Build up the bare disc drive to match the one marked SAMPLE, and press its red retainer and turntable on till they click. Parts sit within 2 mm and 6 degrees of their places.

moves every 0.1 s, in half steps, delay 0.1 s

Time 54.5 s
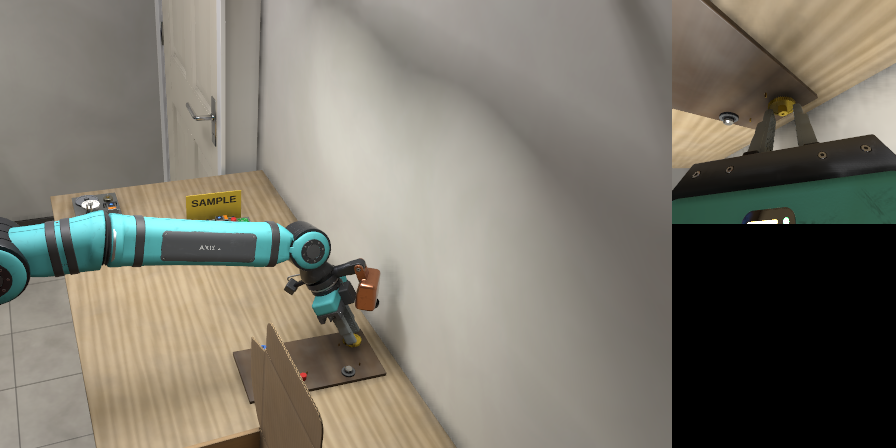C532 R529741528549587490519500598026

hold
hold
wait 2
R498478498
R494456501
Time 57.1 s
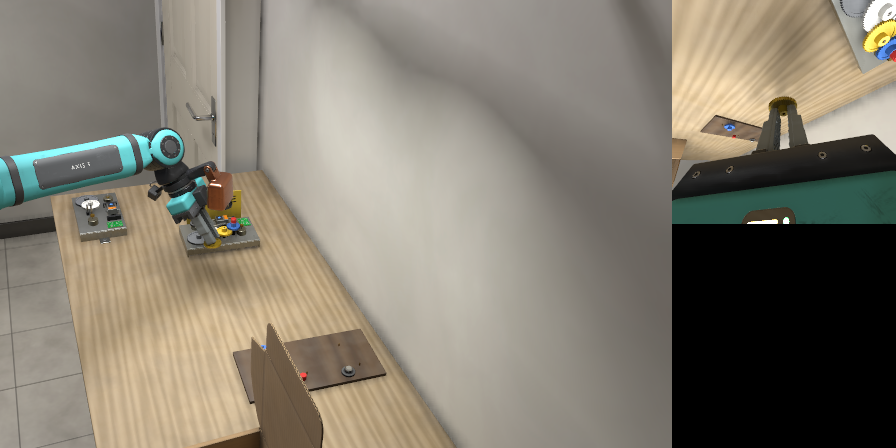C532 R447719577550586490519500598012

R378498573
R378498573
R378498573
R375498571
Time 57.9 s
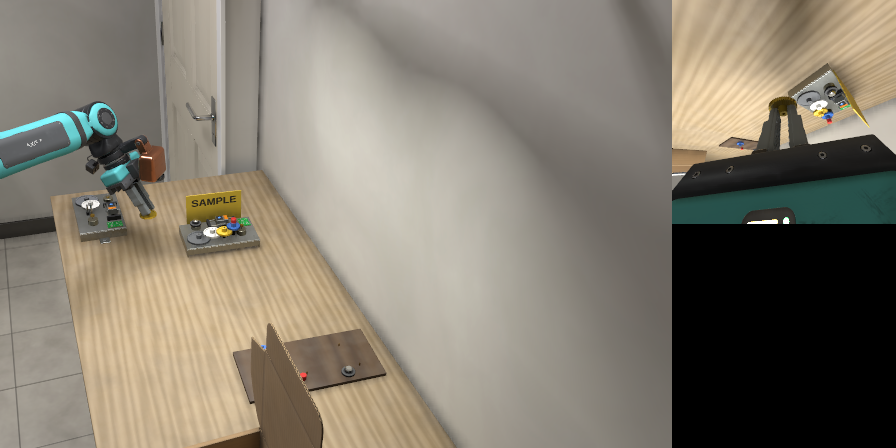C532 R405719601550586490519500598012

R377498571
R378500573
R378504573
R377508571
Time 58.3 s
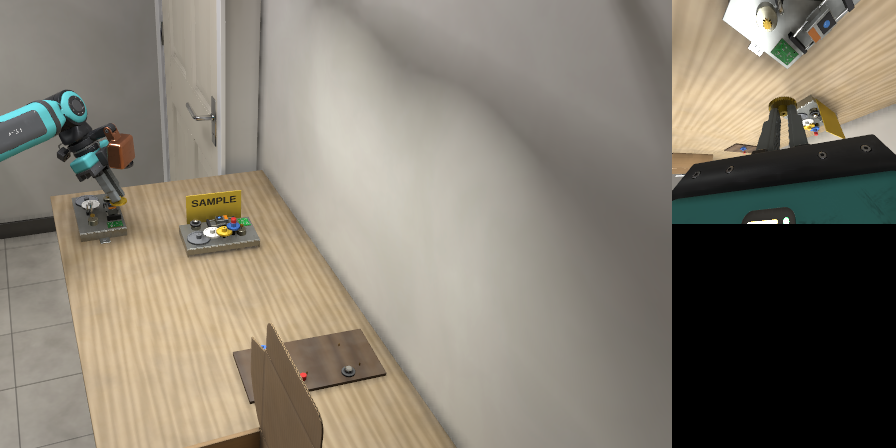C532 R385719613550586490519500598012

R385516567
R399526558
R429534542
R460536524
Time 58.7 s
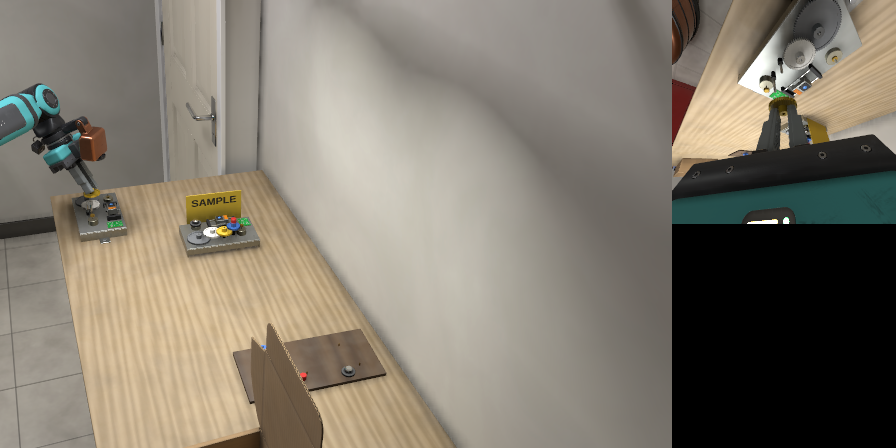C532 R366722625550586490519500598012

R483528509
R494520501
hold
hold
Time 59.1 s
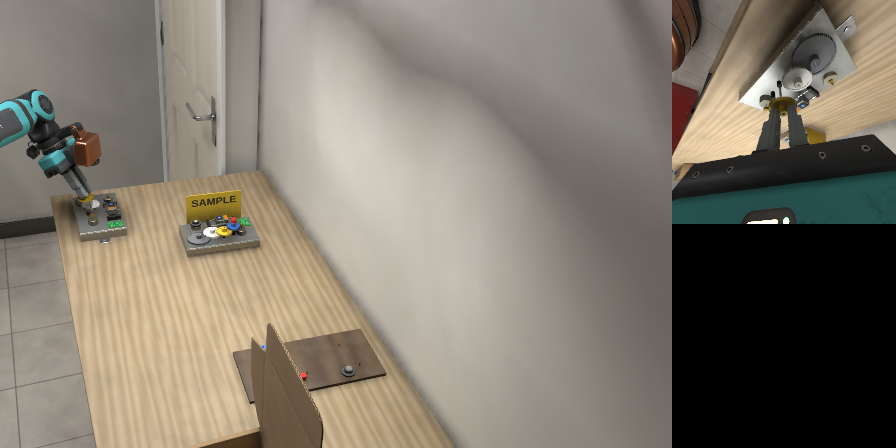C532 R363727627549587490519500598012

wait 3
R501498496
R503498493
hold
hold
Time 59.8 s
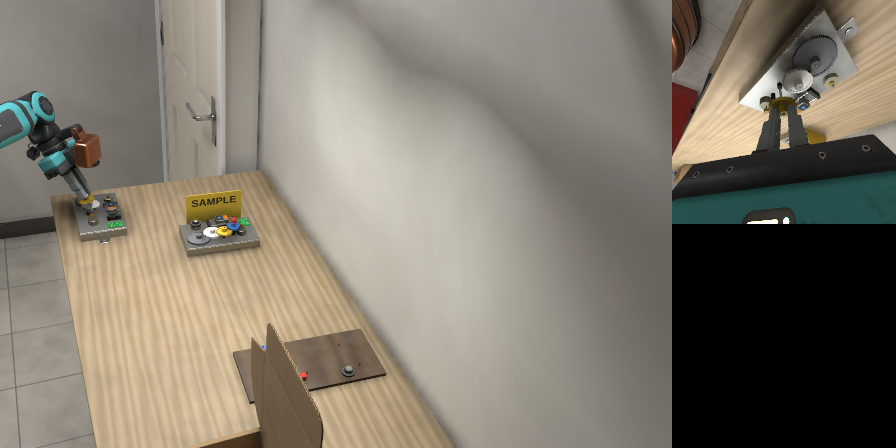C532 R363728627549587490519500598012

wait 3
R502500498
R500504498
R500508498
R499510496
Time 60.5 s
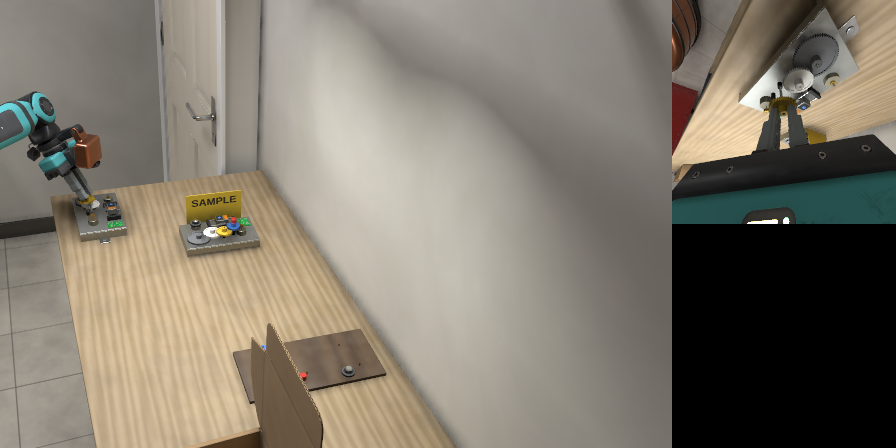C532 R363728626549587490519500598012

R499510496
R499510496
R502510498
R502512498
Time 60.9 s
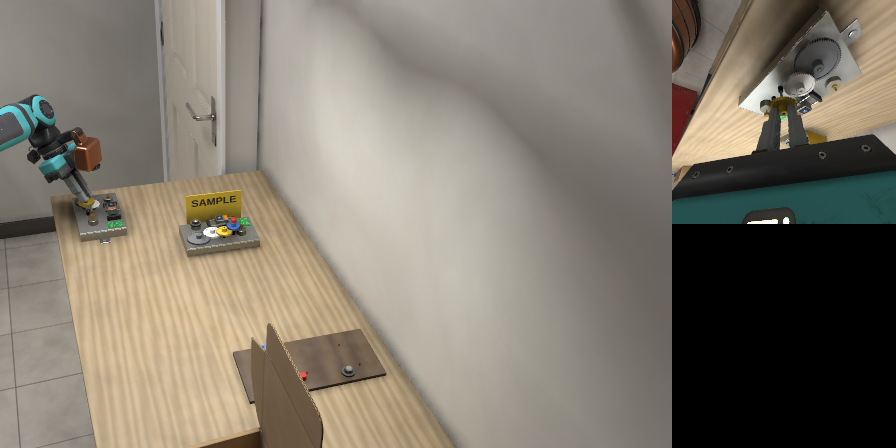C532 R363730626549587490519500598012

R502512498
R502510498
R500510498
R500510498
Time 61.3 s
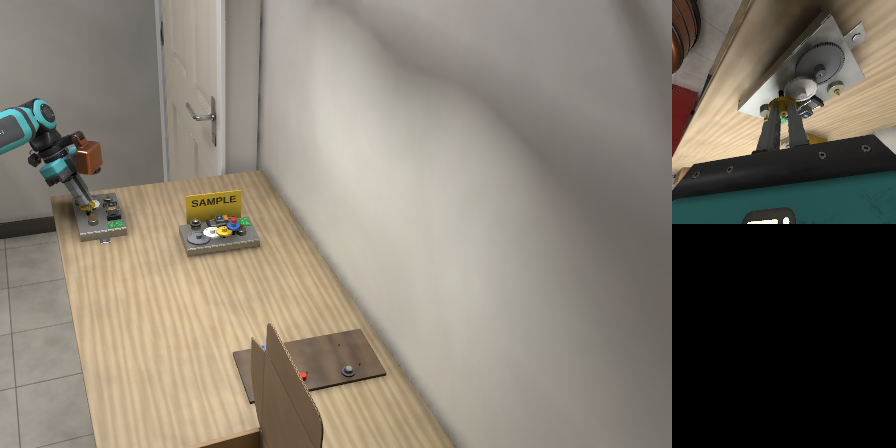C532 R363733626549587490519500598012

R500510498
R500508498
hold
hold
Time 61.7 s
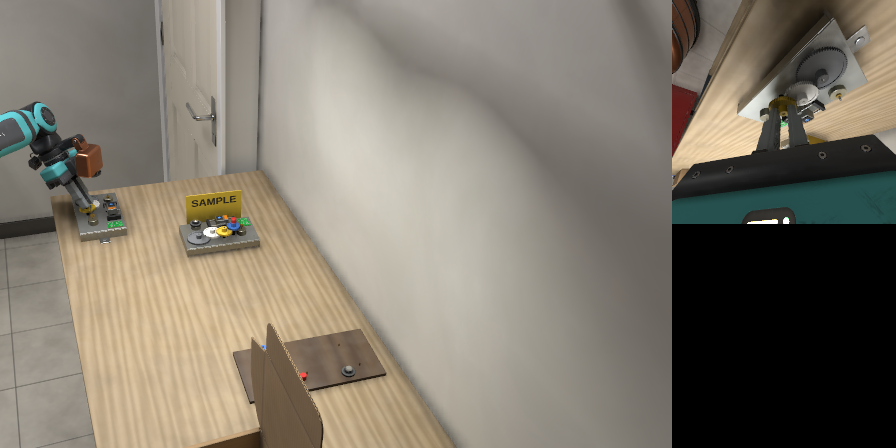C532 R363735627549587490519500598012

hold
hold
R501498496500500500510
R501496496500500500507
hold
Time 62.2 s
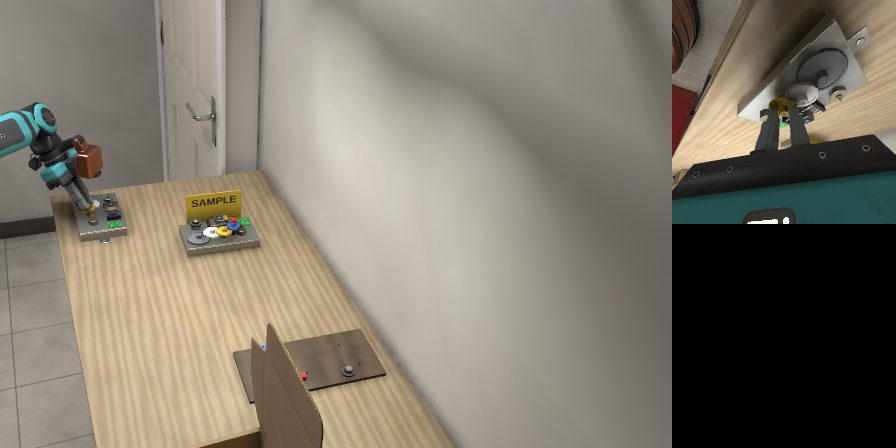C532 R363735626549587490519500598022

R500496498
hold
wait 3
R499478496
R503458493
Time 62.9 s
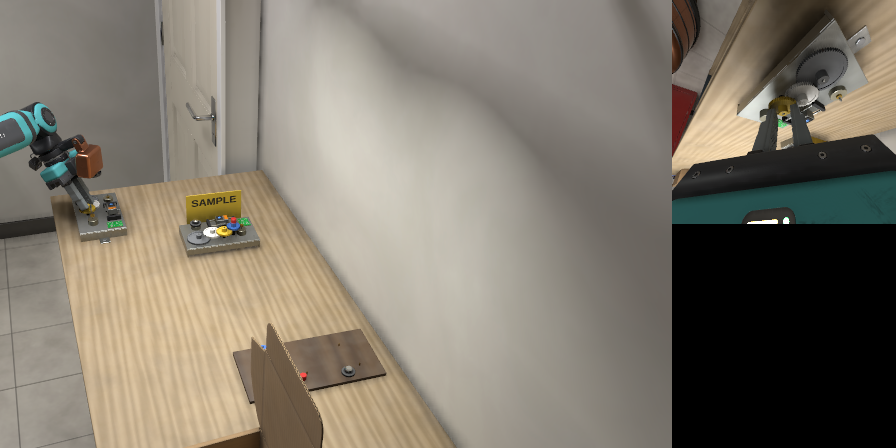C532 R363735627549587490519500598019

R515434483502500502500
R534424467503500504500
R560434442501500506500
R580454421502500508500
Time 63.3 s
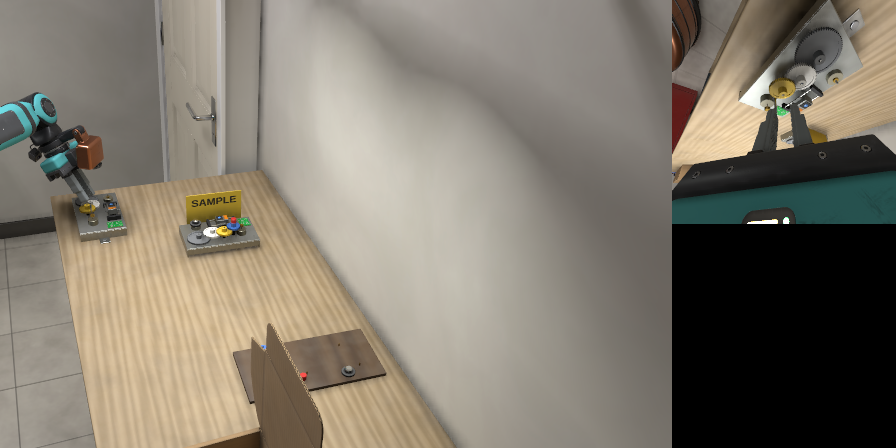C532 R365727625548587491519500598019

R594476408502500510500
R599486403502500512507
R601494403502500512500
R601496403502500512500
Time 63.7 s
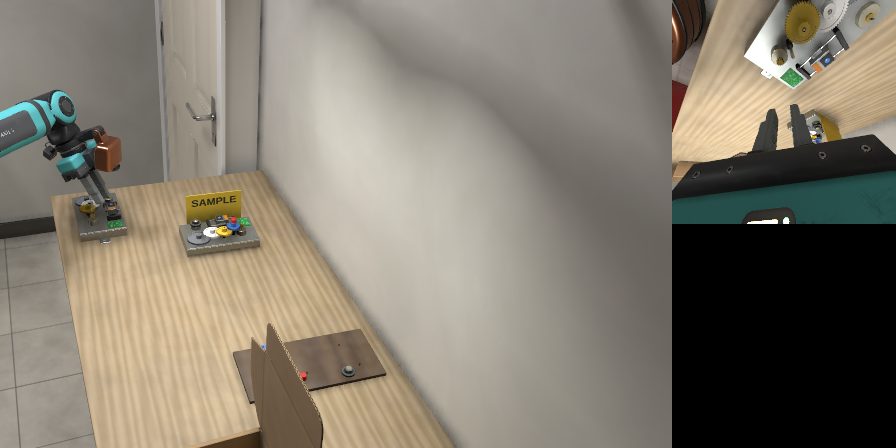C532 R380721611543590491519500598019

R599498403502500510500
R599496403502500510500
R600498403502500512500
R602498403502500512500
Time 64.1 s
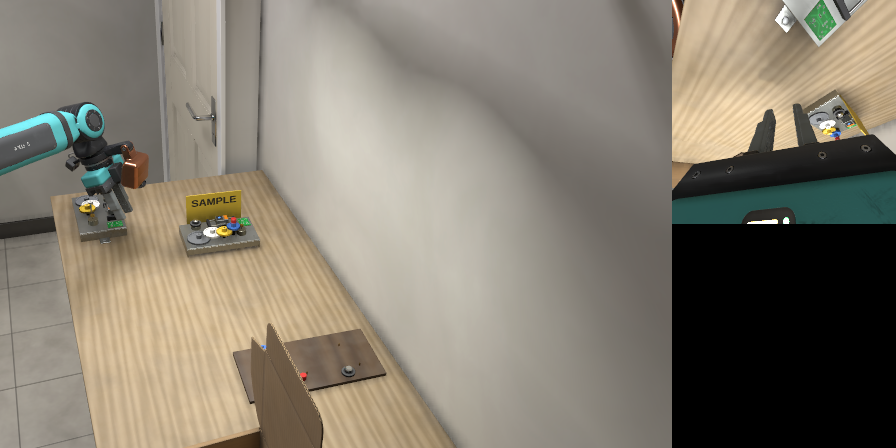C532 R397721595537593493519500598026

R602498403502500512500
R601498401502500512500
R599498402502500512500
R600498404502500512500
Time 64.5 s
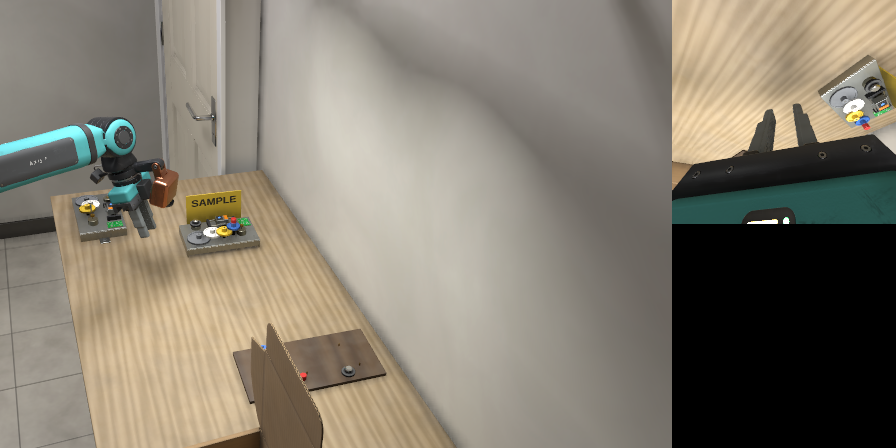C532 R414721579529595494519500598026

R600498404502500512500
R600498404502500512500
R600498404502502512500
R600498404502502512500
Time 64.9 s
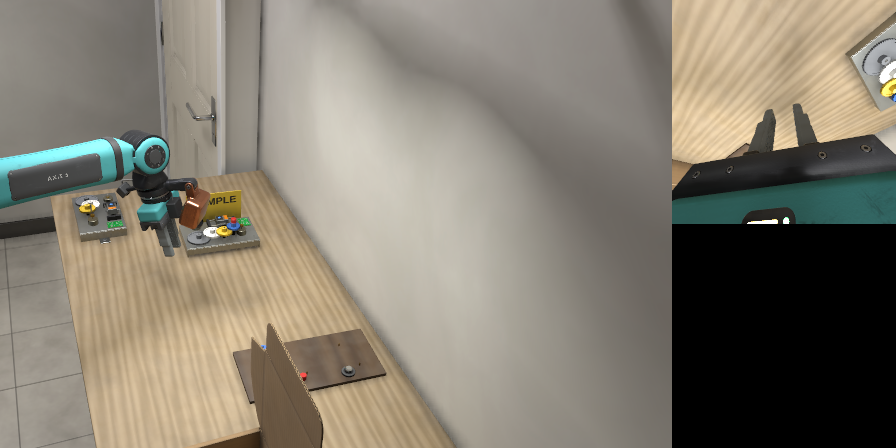C532 R431721563522598496519500598026

R600498404502500512500
R599500403502500512500
R600498405502500512500
R599498403500500512500
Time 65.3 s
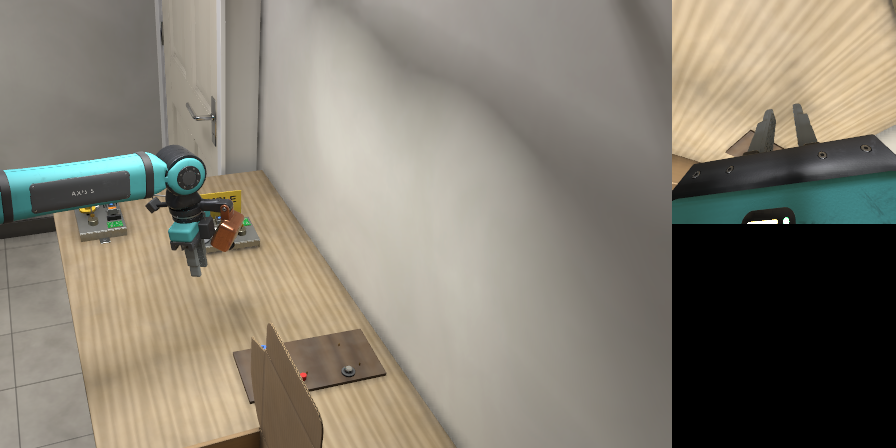C532 R448721547514599498519499598026

R600500405500500510500
R599504403500500510500
R600510405502500510500
R596520408502500510500
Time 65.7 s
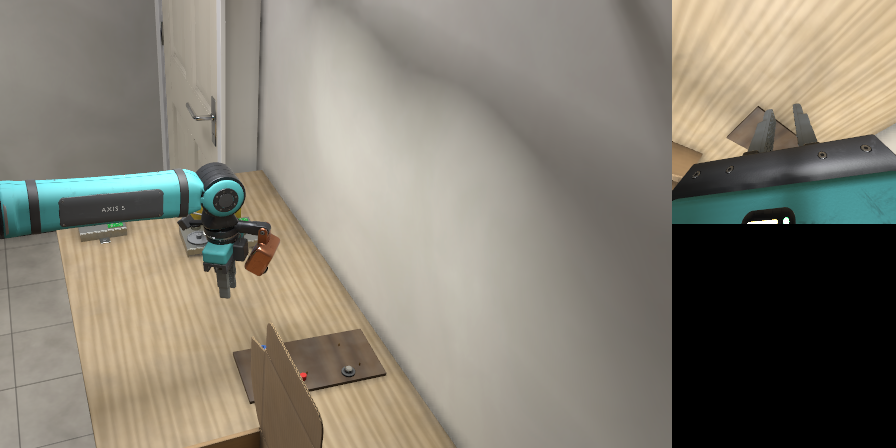C532 R465722531507600499519500598026

R584538419502500510500
R568552432500500508500
R542554455
R522548477
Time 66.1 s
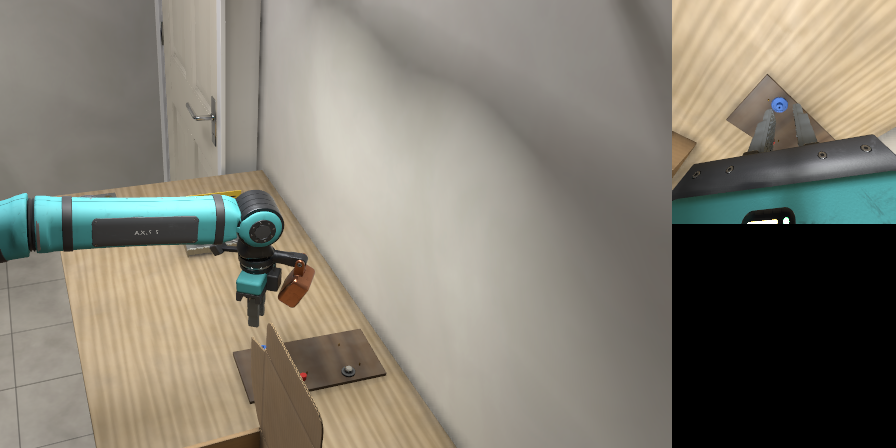C532 R480727517501600500519500598026

R505532493500500500500
R500522498
hold
hold
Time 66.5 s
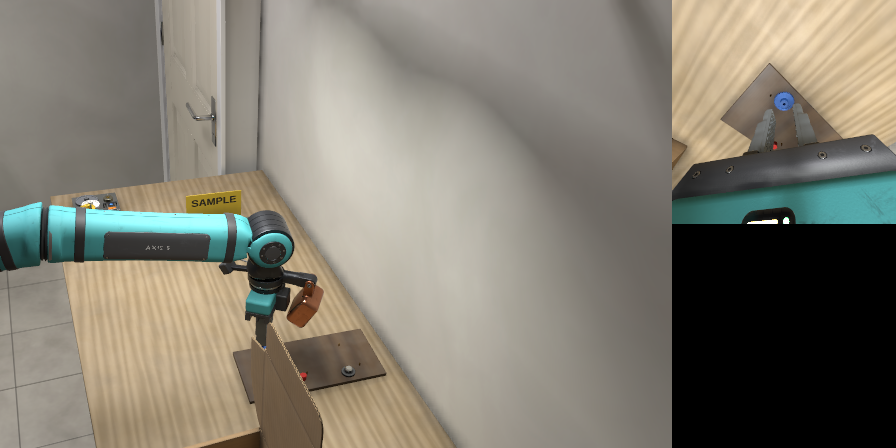C532 R483734514500600500519500598026

hold
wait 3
R494498503
hold
hold
